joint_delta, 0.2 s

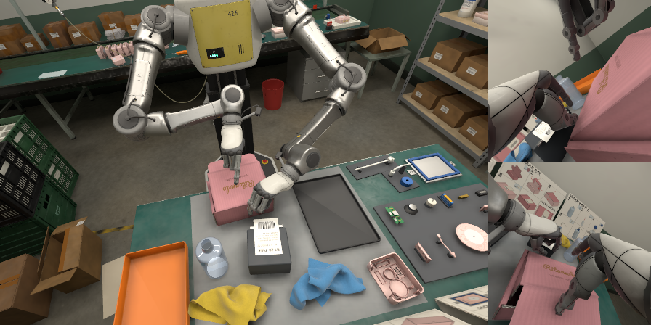R joints 53 32 -78 122 7 -109 103, 577 -55 159, 24 -6 -97, 93 -26 25, 76, tips 8 -12 132, 16 112 134, 6 47 80, -11 43 71. L joints 51 36 -77 84 36 1 26, 698 -31 88, 27 -50 -82, -39 72 -57, 8, tips 16 -33 134, 16 -68 136, 7 -47 80, -11 -43 71. Torso joints 787. Base. Camera 1095 -89 733, -69 7 -72, 20 98 -9

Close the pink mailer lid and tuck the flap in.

R470496463500459501522502t500498499i500500500m500500500r500500500 L464477551504473460487500t500500500i500500500m500500500r500500499 B500500500
